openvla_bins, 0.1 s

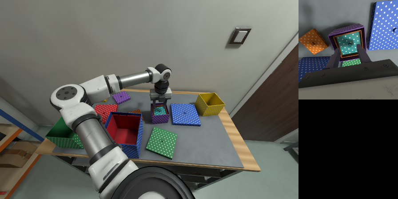R 60 42 639, 0 74 67, 99 -7 8, 49. Base. Camera 588, 0 -72 -69

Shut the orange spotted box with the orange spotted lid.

112 127 126 129 123 123 72 128 128 128
